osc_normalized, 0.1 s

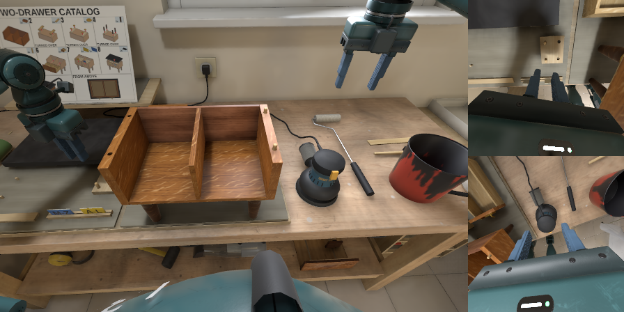R 599 -194 313, 0 0 -100, 1 -100 0, 60. L 431 442 167, 0 0 -100, -8 -100 0, 23. Base. Head 8 45. Camera 110 11 540, 70 10 -71, 14 -99 0

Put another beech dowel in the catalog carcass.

[0.000, 0.000, 0.000, 0.000, 0.000, 0.000, -0.09, -0.002, -0.006, -0.117, 0.000, 0.000, 0.000, 0.59, 0.000, 0.000, 0.000, 0.000, 0.000]
